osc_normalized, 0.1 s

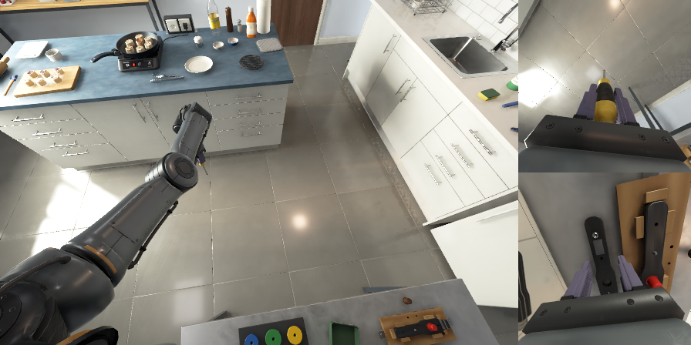R 307 -594 40, 0 1 -100, 80 60 0, 48. L 541 513 193, -2 -2 -100, -30 -95 2, 30. Base. Camera 218 31 962, 44 24 -87, 48 -88 0

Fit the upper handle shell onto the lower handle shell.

[-0.007, 0.000, -0.036, 0.000, 0.000, 0.000, -0.01, 0.000, 0.000, 0.000, 0.000, 0.000, 0.000, 1.00, 0.000, 0.000, 0.000]
